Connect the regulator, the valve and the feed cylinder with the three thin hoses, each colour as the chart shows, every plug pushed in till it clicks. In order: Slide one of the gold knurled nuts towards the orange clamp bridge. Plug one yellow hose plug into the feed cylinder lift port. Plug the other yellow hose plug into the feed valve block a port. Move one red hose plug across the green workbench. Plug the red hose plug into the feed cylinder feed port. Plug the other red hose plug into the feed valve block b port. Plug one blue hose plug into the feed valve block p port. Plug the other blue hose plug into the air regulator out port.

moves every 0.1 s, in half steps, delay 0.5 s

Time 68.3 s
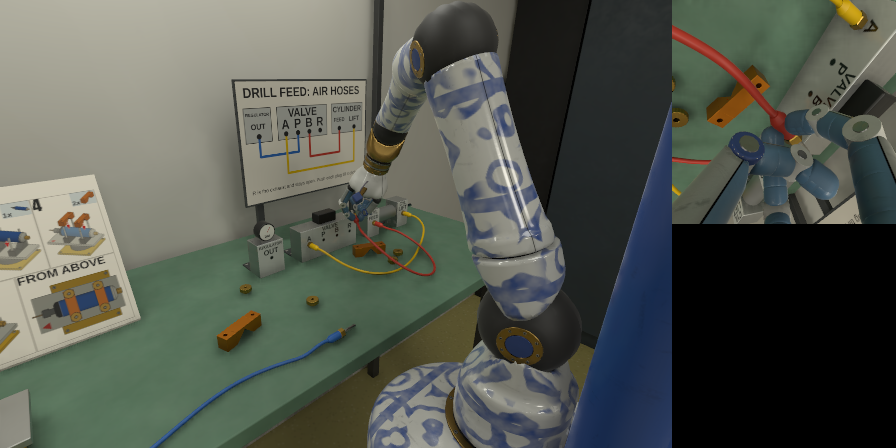C522 R511579461474591531443459571018t500528601i506506640m487497641e531492365

R486546500495480497500
R487534504498488498500
R489520506
R492508503
hold
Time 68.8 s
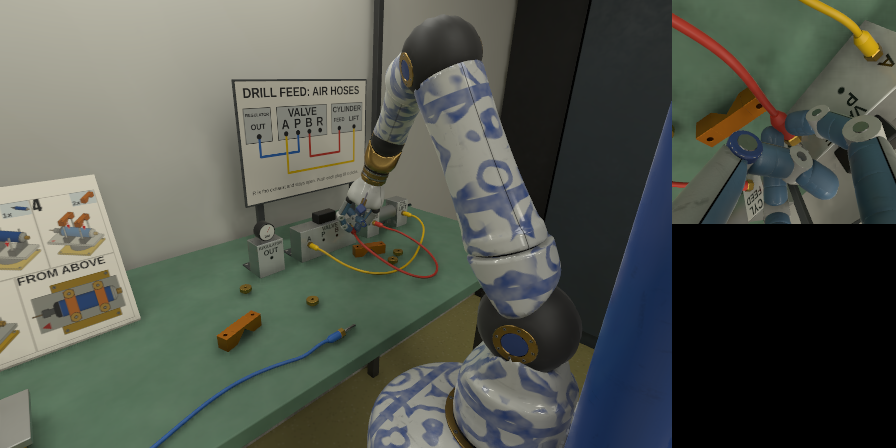C522 R509588460472593523431464562018t500528601i506506640m487497641e529495371

hold
hold
R497500507500498500500
R496498513500494500500
R501496516498484498500
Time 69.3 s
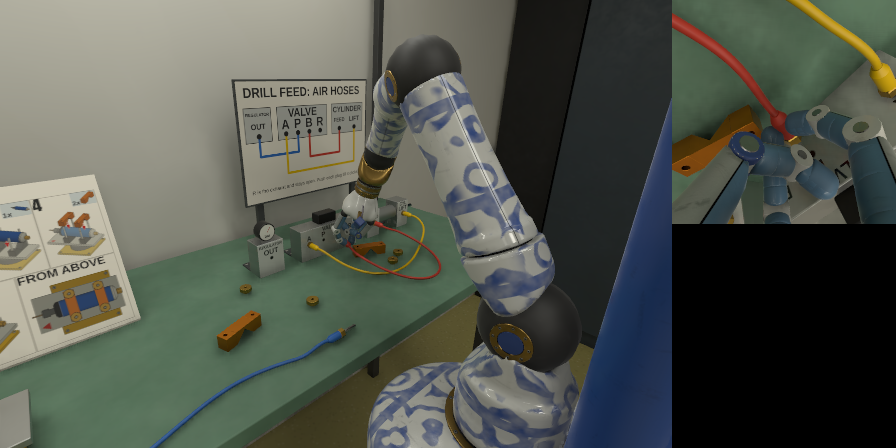C522 R505595461472594518424467556018t500528601i506506640m487497641e526499377

R507496517496476499500
R507496519496474499500
R504496522498480498500
R501498516505502503500
R498498511510526508500
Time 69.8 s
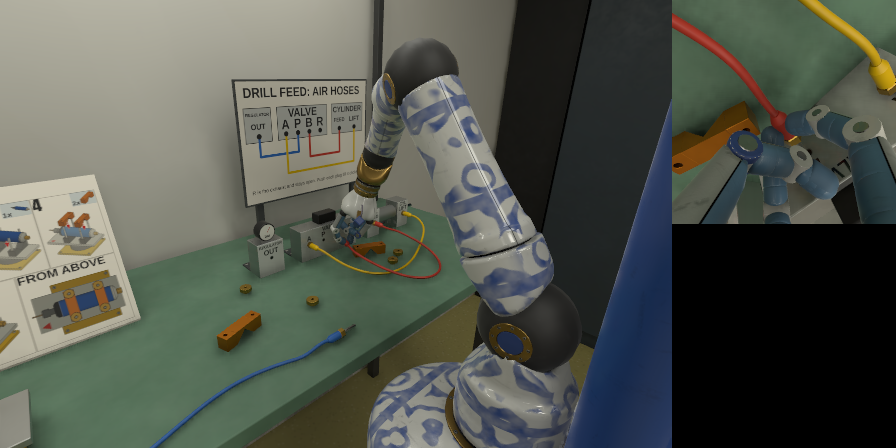C522 R505595462471594516421467552017t500528601i506506640m487497641e525500379

R495498505513540514500e500480467
R495500505515546516500
R495500505517548515500
R495500507519546515500
R492500512512530510500
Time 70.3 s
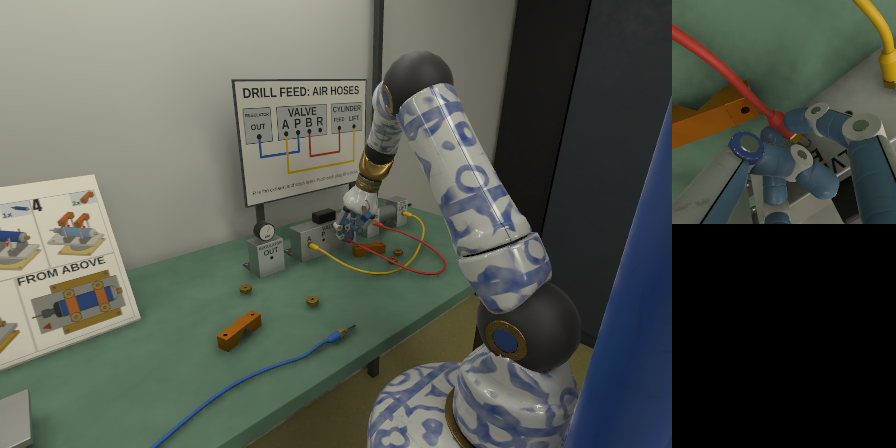C522 R506595466469594515419465547018t500528601i508503641m488496641e526502383

R487498519
R486498523500502498500
R484498523
R482500524
R482500524
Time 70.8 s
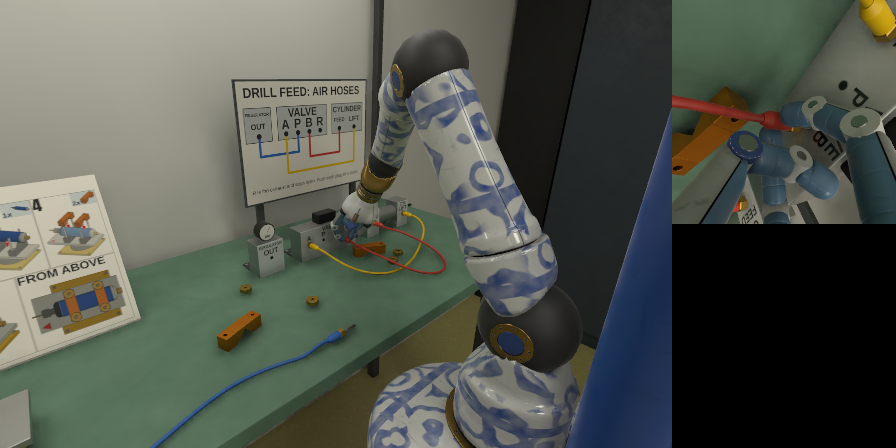C522 R504595468467586538444450566019t500528601i511499641m488495640e527497376

R483500521
R483500521t500500501
R487502517
R493500507
R504500497
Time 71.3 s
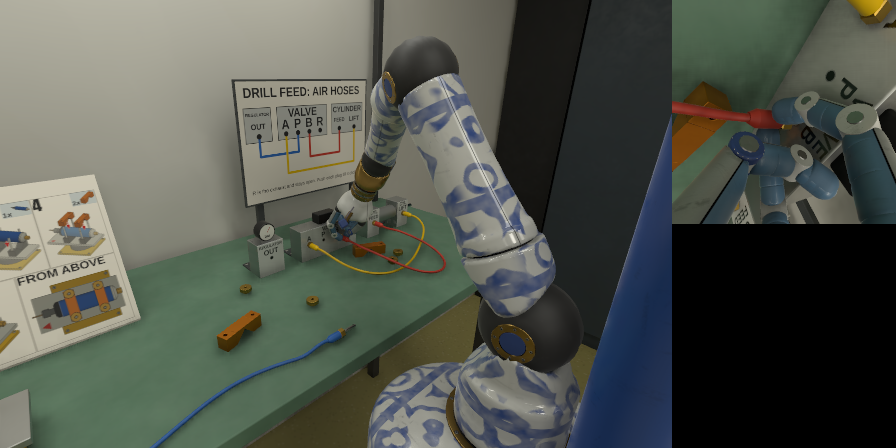C522 R502594471468587538445451567022t500528601i512492638m489491638e525499377

R512500486
R517500481
R517498481
hold
hold
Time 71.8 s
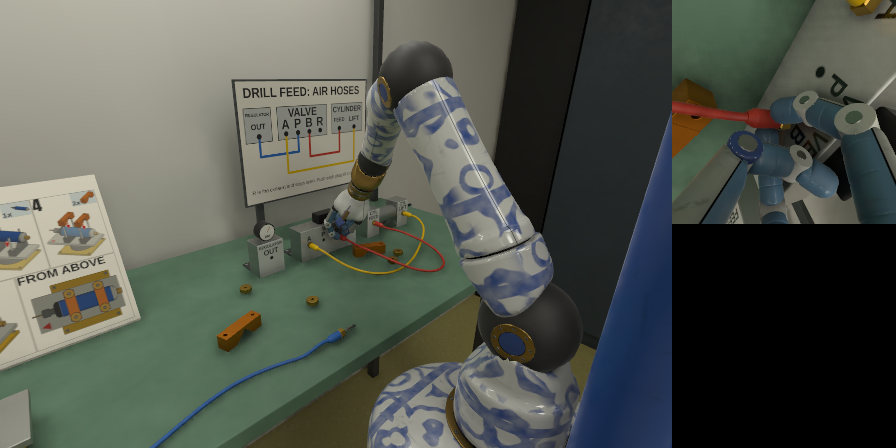C522 R500594473469587538445450567022t500528602i512492638m489492638e523500379

R505498495
hold
Ri497501496m502500497
Ri509505498m491505498
R505496495i510504498m490504498
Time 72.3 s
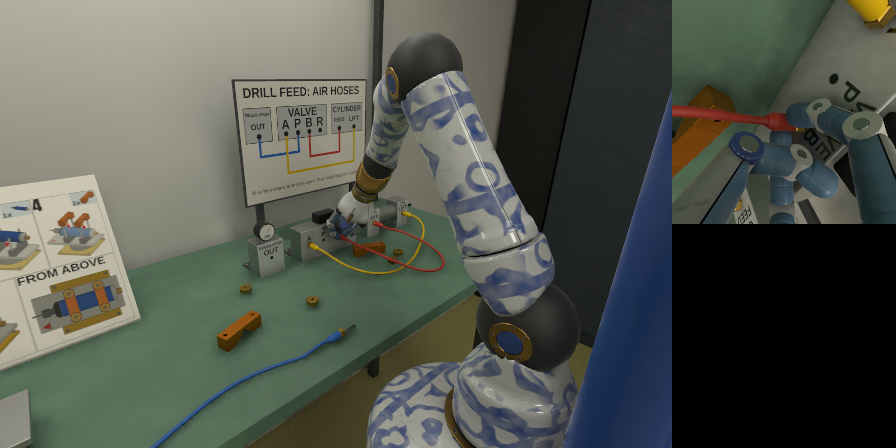C522 R502595470468586539445450567019t500528602i511504643m489504643e526498376

Ri510503498m490504498
Rt500500499i509505503m491506503
Ri504504505m497505505
Ri499502504m501503504
Ri498501503m502501503
hold
Rt500500501
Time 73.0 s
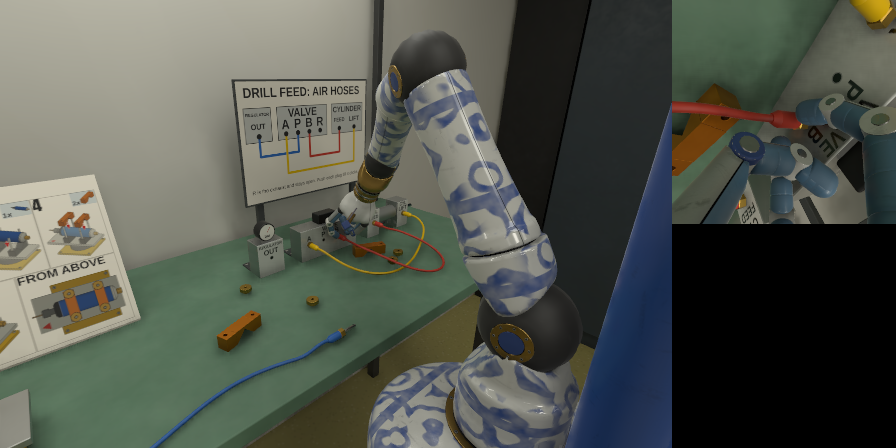C522 R503594469468586539445450567031t500528602i520508641m480508640e527497376

Ri499500501m501500501
hold
hold
R508472488
R517444469500504500500
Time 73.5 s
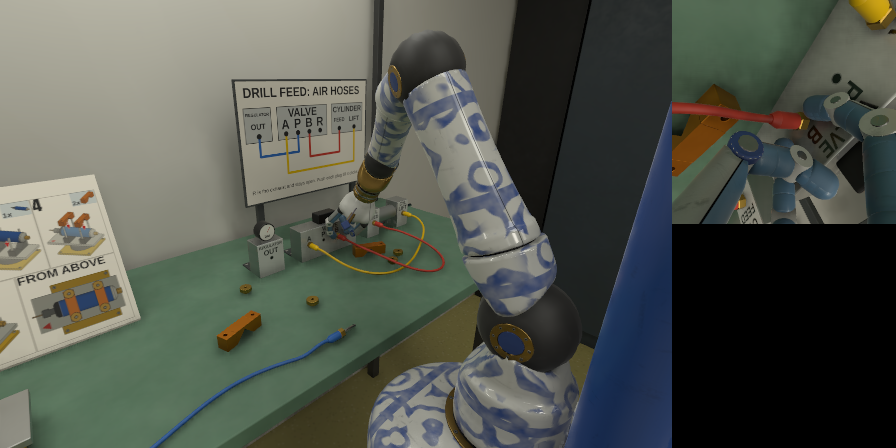C522 R503594469468586539445450567036t500528602i522513647m478512646e527497376

R516432438498518500500
R507438415496532499500
R498462409495540497500
R493486412495544497500
R485498417495544497500
R483500418495544497500e553488466
R484502422496544499500
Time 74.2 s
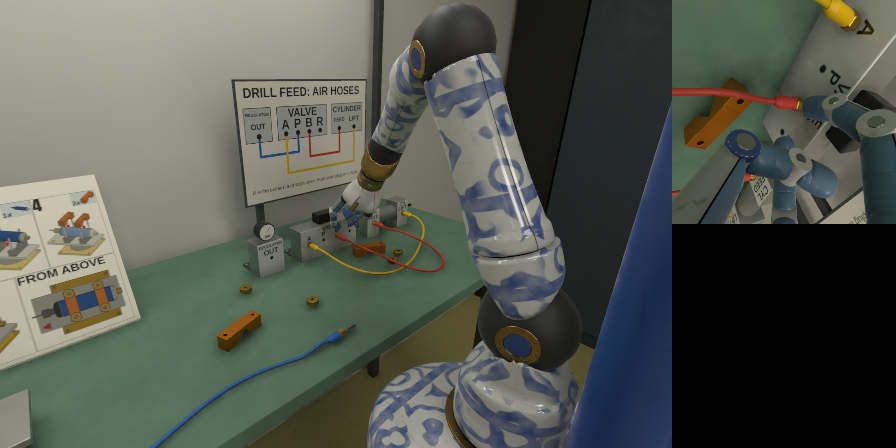C522 R506584461471586541451450572036t500528602i521512647m479512647e531492366

R487504427496546499500
R483504414495554497500
R479504394495566497500
R480502384496574499500
R479504380494574499500
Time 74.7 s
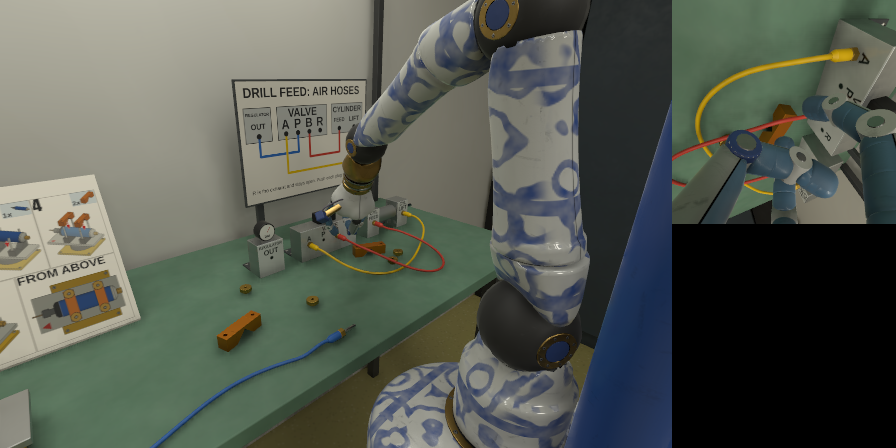C522 R503580438490588546482453586036t500528602i521512647m479512647e543486348

R478506378494572501500
R478506376494570501500
R479512382494564501500
R481524390494556501500
R486538419496540501500e450512458
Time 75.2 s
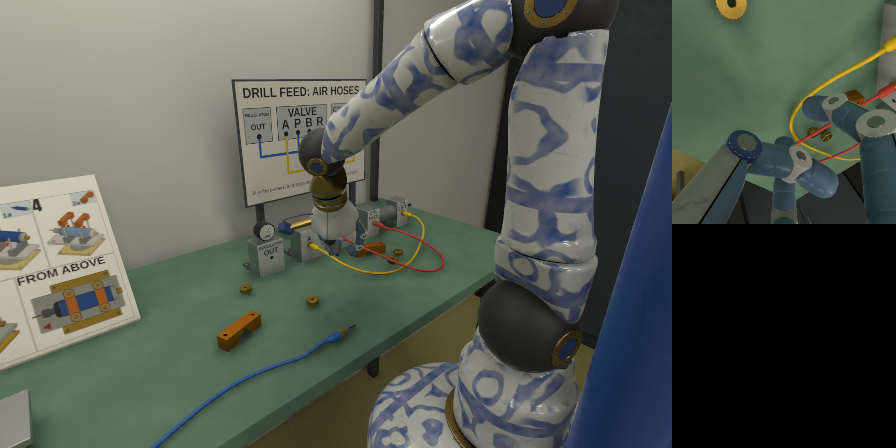C522 R499581413514589542530455584036t500528602i521512647m479512647e550485347

R492546453496524499500e450514460
R496538478496512501500e463510476
Re484504493
hold
R500500500500500500500
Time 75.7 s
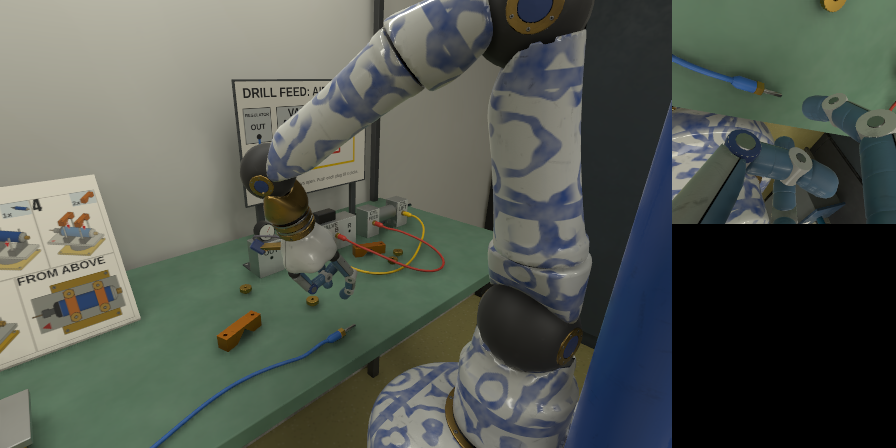C522 R494585383532591527571459557036t500528602i521512647m479512647e539486340

R500500500
hold
R504514499500494500500
R506536501500486500500
R505546503500486500500
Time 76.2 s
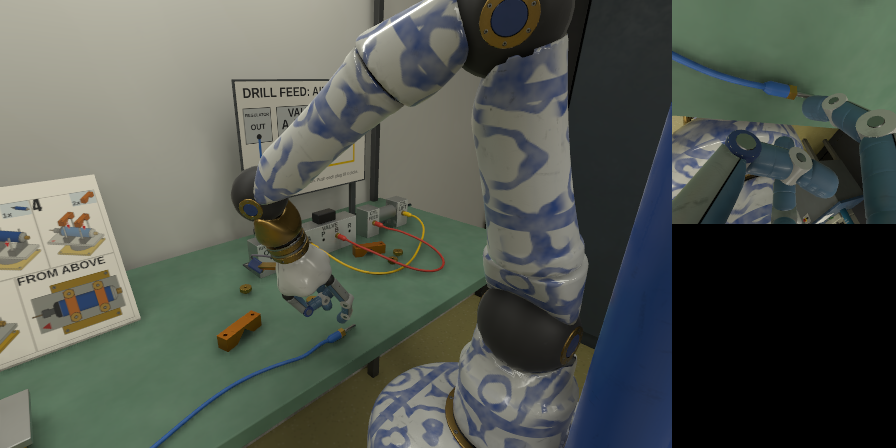C522 R493592379533591523576459552036t500528602i521512647m479512647e532488335

R502542502500490500500
R502534500
R502526500
R500516500
hold
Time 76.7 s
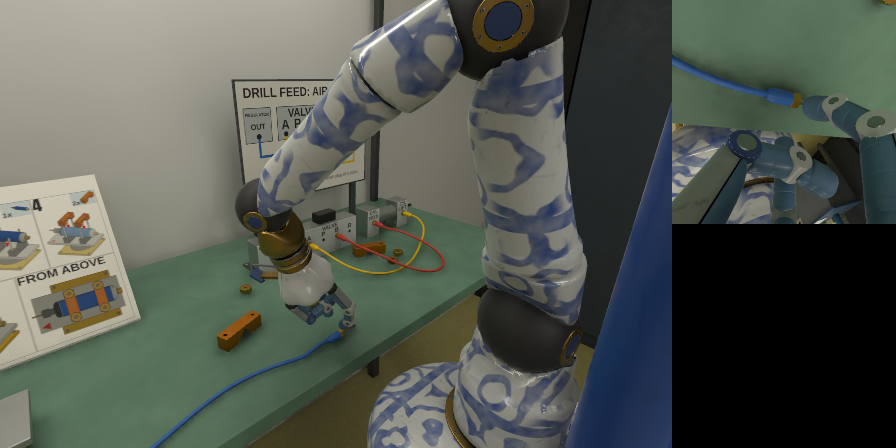C522 R494596379532591525572459556036t500528602i521512647m479512647e530489334

hold
Ri497498500m503498500
Ri486492496m514492497
Ri481489490m518489490
Ri481489489m519489489
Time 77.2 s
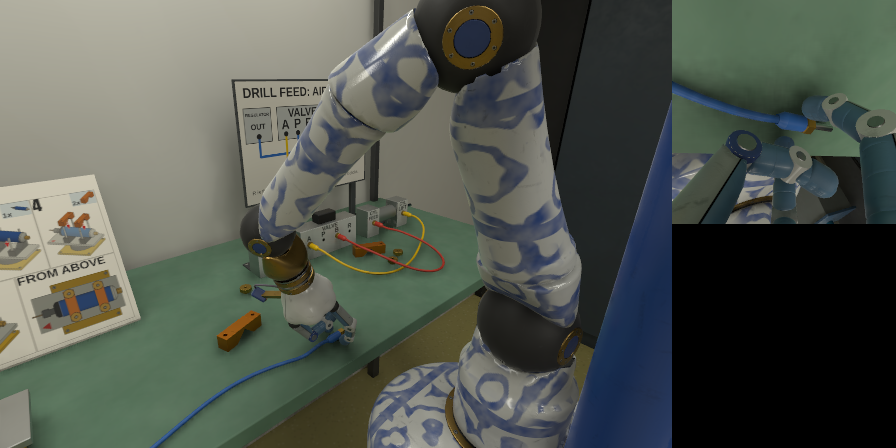C522 R494604379532591526570459558036t500528602i521512647m479512647e524491331

Ri482490487m518490487
Ri480494487m520493487
Rm520496487
Ri480497488
hold
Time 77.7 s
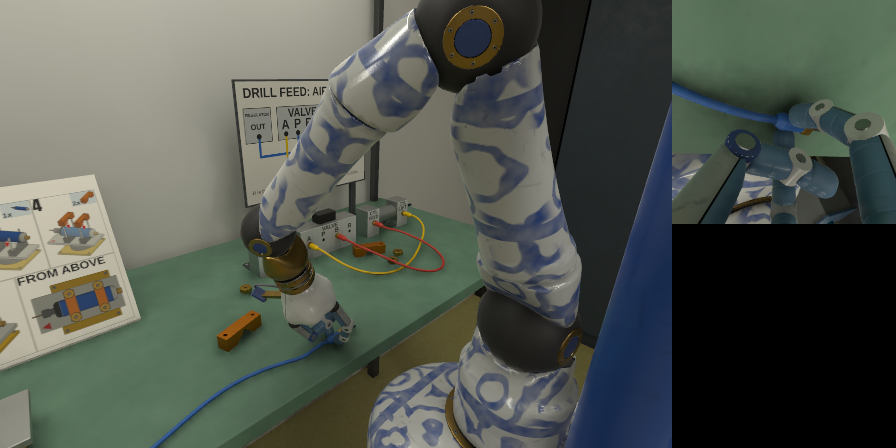C522 R494604379532591526570459558019t500528602i512505643m489505643e524491331

Rt500500499
hold
hold
R504468511500494500500
R510436525500484502500
R523424551500468502500
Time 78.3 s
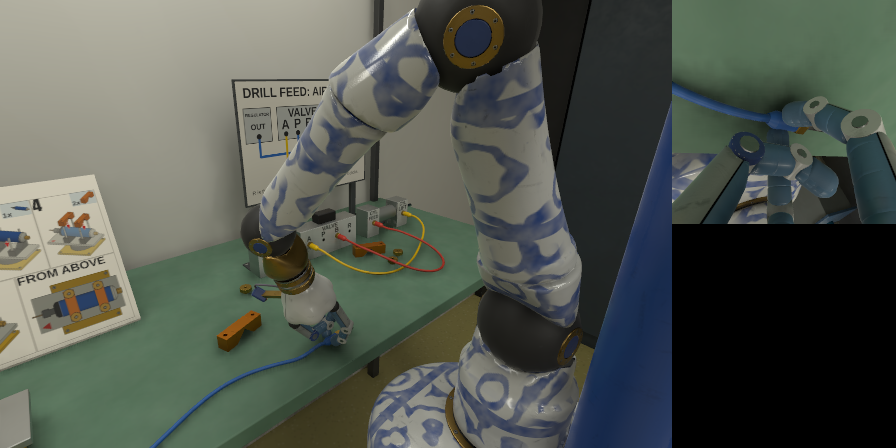C522 R494604379532591526570459558018t500528602i512501642m489501642e524491331

R532432576500454500500
R539442593500446498500
R542450598502442500500
R542456598502442500500
R540458599504440499500e612522561
R538464603504440499500e605530557
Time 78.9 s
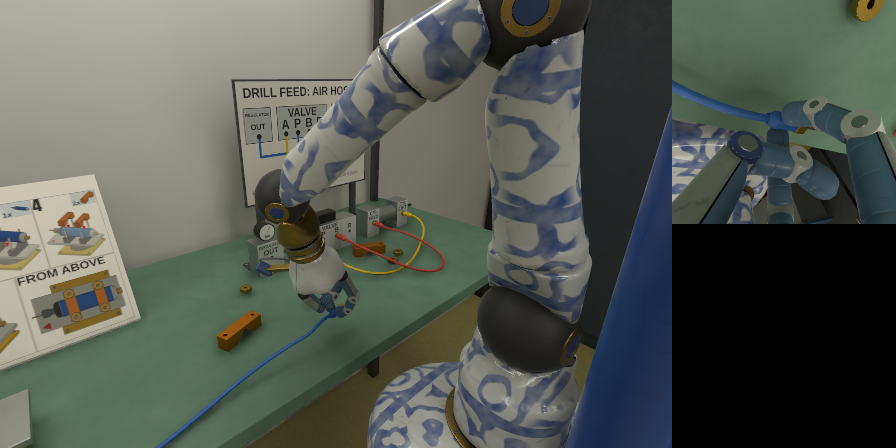C522 R497591387526592530561460569018t500528601i512500642m489501642e538487339

R537470605502442500500e597538554
R533478608502442502500e587544556
R532484610504440501500e580552561
R523490608504440499500e567558569
R507496600504442499500e552564576
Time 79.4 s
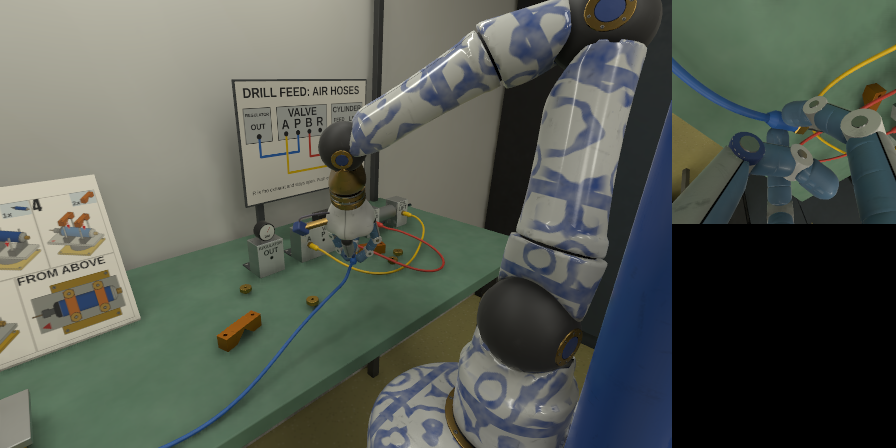C522 R507579412507592539518460590018t500528601i512500642m489501642e568488357

R476506585502444500500e523562585
R451516568502450502500e495556586
R439518547502462502500e478542571
R446516530502476502500e473526552
R466508514e481512528
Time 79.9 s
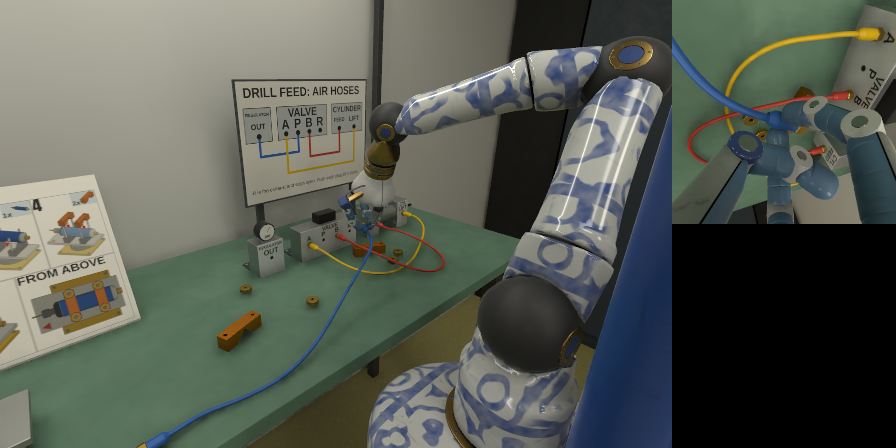C522 R514575440486592537470460587018t500528601i512500642m489501642e590500373

R487502506502496500500
hold
hold
R500516500
R498534502
